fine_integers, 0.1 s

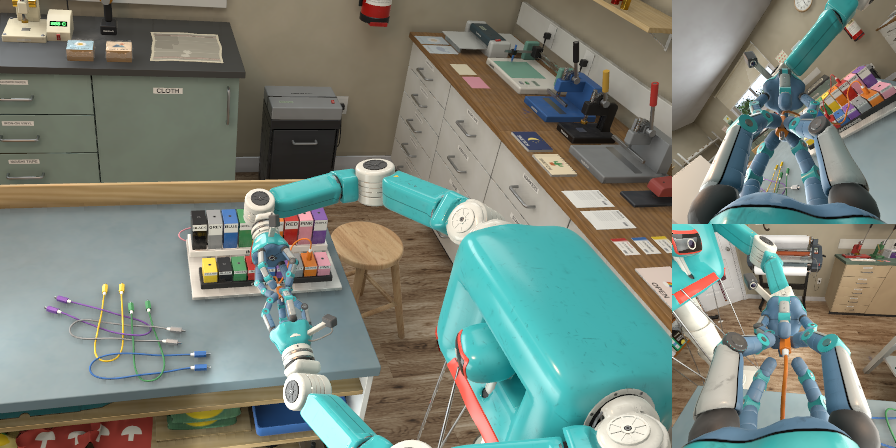R 428 -309 224, -7 96 -27, 72 -13 -68, 30, tips 0 -22 123, 22 0 124, 0 22 123, -22 0 123. L 426 -283 219, 7 -97 25, -100 -7 0, 8, tips 0 9 122, 13 0 123, 0 -13 120, -9 0 123. Base. Camera 672 727 1123, -26 -78 -56, -96 23 12
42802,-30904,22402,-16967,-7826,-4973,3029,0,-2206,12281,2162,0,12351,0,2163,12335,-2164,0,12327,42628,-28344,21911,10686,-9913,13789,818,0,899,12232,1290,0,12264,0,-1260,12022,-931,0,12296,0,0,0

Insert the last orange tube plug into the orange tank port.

42839,-30731,22426,-16948,-7823,-4966,2212,0,-1808,12380,1568,0,12348,0,1612,12333,-1663,0,12326,42650,-28317,21928,10680,-9909,13793,0,0,211,11848,283,0,11761,100,-752,11810,242,0,11678,15,0,-2
